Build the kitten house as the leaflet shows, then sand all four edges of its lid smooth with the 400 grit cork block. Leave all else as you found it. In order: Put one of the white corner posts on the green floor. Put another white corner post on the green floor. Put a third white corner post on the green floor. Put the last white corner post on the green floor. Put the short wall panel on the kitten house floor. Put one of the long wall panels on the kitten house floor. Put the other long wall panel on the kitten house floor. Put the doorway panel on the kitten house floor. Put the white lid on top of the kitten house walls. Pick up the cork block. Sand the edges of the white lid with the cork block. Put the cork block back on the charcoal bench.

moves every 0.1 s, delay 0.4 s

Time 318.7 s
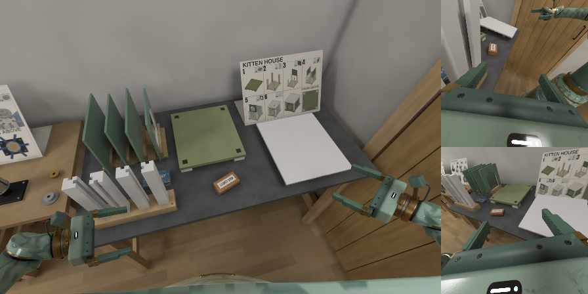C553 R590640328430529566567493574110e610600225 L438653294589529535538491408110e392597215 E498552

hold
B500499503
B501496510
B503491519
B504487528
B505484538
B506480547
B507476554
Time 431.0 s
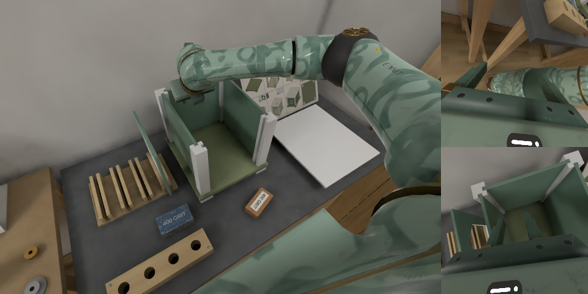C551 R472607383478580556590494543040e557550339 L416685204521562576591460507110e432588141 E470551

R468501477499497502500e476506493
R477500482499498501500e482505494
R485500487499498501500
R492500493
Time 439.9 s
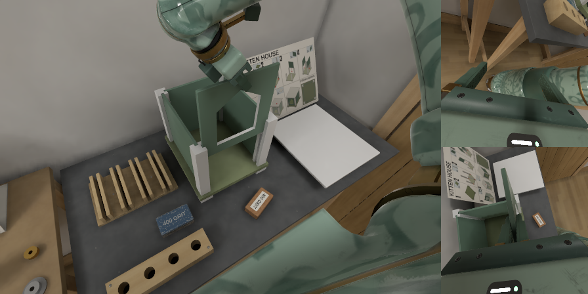C552 R514579355550581532551502414009e554511334 L416685204521562576591460507110e432588141 E470551

R501542499
R501539499
R501533499
R501524498
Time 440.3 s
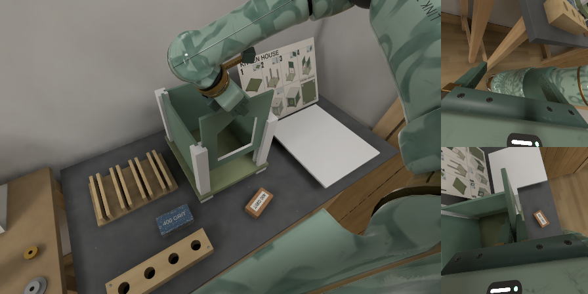C551 R514598355550581532551503414009e552524338 L416686204521562576591460507110e432588141 E470551

R500515498
R500510498
R501508499
R501505499
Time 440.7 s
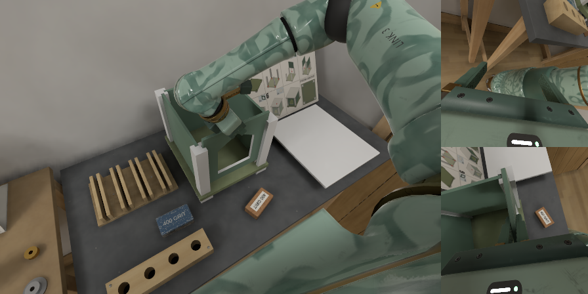C552 R514613355549581532551503414009e550532339 L416686204521562576591460507110e432588141 E470551

hold
R501500498
hold
hold
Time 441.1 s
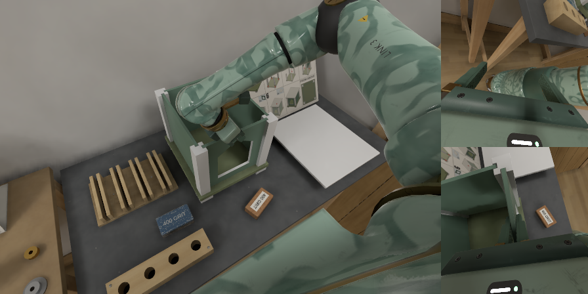C552 R514619355549581532551503414009e549536339 L416686204521562576591460507110e432588141 E470551

R500499500500500500500
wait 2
R500499499
R500500499500500500531
R501500499
R501500498499501500500
hold
R500500500
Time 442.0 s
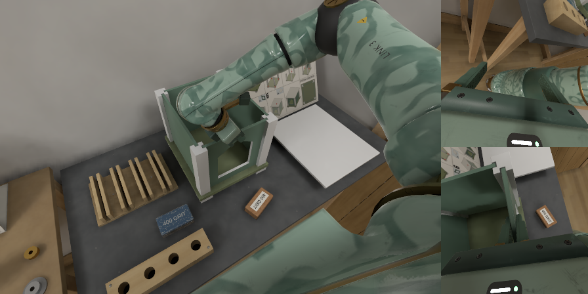C551 R514619355549581532551503414009e549537339 L416686204521562576591460507110e432588141 E470551

hold
R500495499
R498481499
R496471499
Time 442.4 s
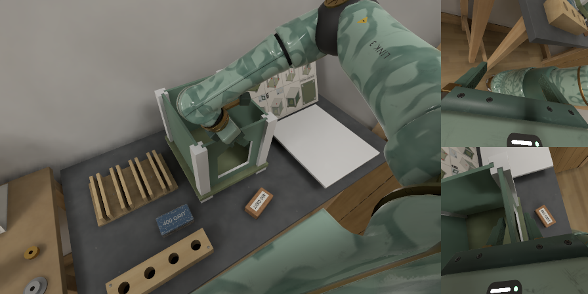C551 R514619355549581531551502414040e549537340 L416686204521562576591460507110e432588141 E470551

R496471498
R498478498500500499500
R499489499
R500497500
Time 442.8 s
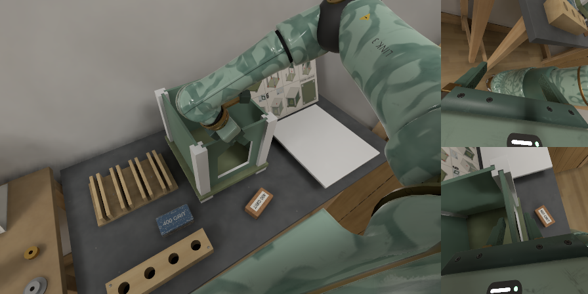C552 R514616355549581531551502414040e549534339 L416686204521562576591460507110e432588141 E470551

hold
hold
B500499500
B498496500
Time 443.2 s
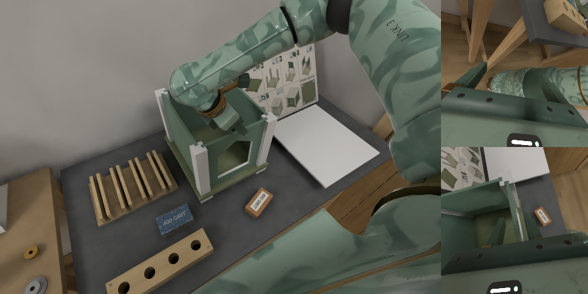C551 R513607354550581531551502414040e549528339 L416686204521562576591460507110e432588141 E470551

B496491500
B494486500
B492481500
B491476500
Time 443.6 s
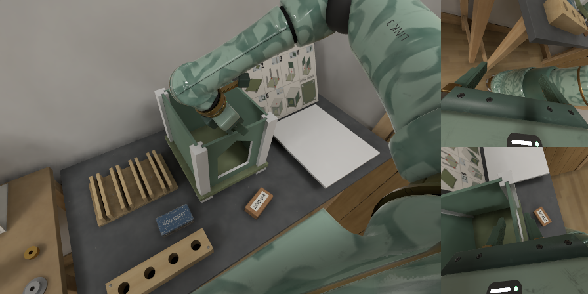C551 R513607354550581531551502414040e549528339 L416686204521562576591460507110e432588141 E470551

B489471500
B487467500
B485464500
B484461500
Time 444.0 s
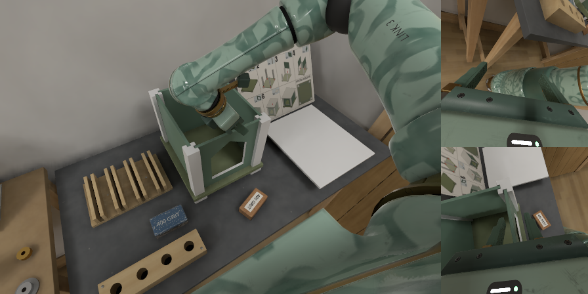C551 R513607354550581531551502414040e549528339 L416686204521562576591460507110e432588141 E470551

B483458500
B483456500
B482456500
B482455500
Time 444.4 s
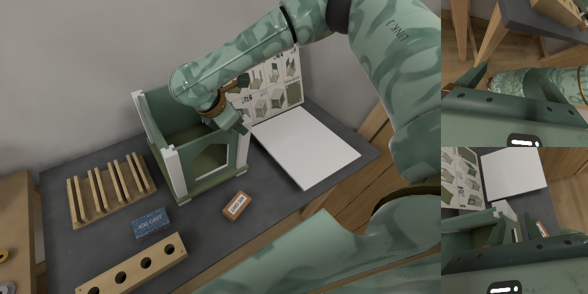C551 R513607354550581531551502414040e549528339 L416686204521562576591460507110e432588141 E470551

B482455501
B483456501
B483458500
B484460500
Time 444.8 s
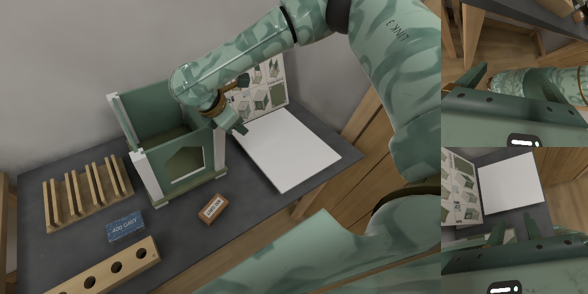C552 R513607354550581531551502414040e549528339 L416686204521562576591460507110e432588141 E470551

B485463500
B486466500
B488470500
B490474500
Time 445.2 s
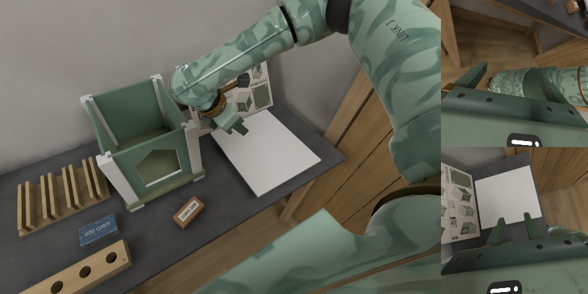C552 R513607354550581531551502414040e549528339 L416686204521562576591460507110e432588141 E470551

B491479500
B493485500
B496490500
B498495500
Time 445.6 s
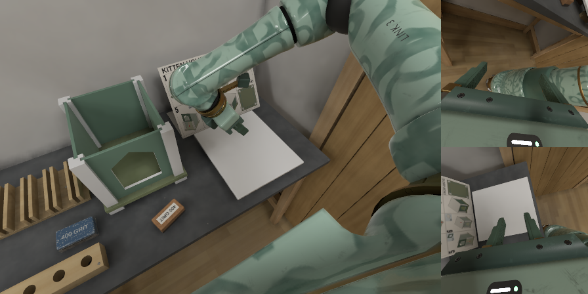C551 R513607354550581531551502414040e550528339 L416686204521562576591460507110e433588141 E470551

hold
hold
hold
hold
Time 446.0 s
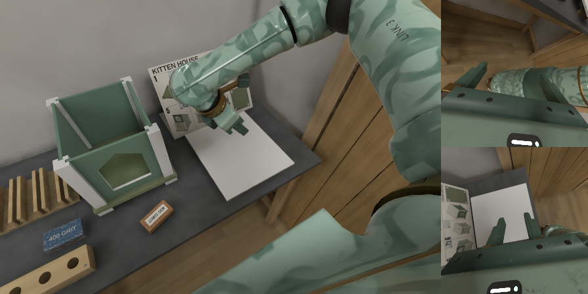C551 R513607354550581531551502414040e549528339 L416686204521562576591460507110e431588141 E470551

hold
hold
R500501501500499500500
R501504503500497499500
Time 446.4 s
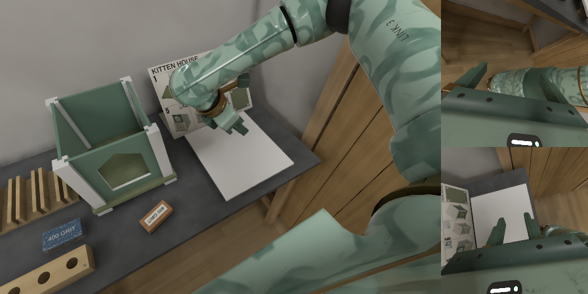C551 R513607354550581531551502414040e549528339 L416686204521562576591460507110e432588141 E470551

R503509506501494499500
R504513510502492499500
R504516512502489498500
R505520514502486497500e508521502
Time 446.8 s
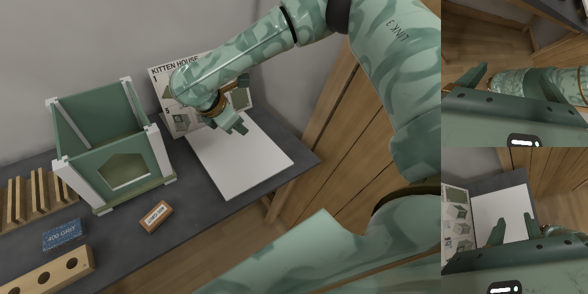C551 R513607355550581532552502414040e549528339 L416686204521562576591460507110e432588141 E470551

R506523516503484496500e510526501
R508524517504482494500e512527500
R509525517505480493500e513530498
R510528515505478492500e516532497
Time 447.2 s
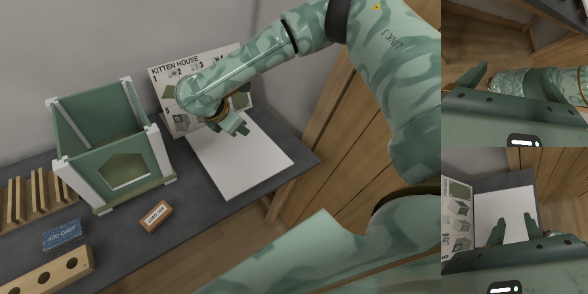C551 R514612358548579539561502421040e551533339 L416686204521562576591460507110e432588141 E470551

R510527514506477491500e518532495
R512527512507476489500e520534492
R513525509508474487500e523535489
R513523505508474486500e524533487
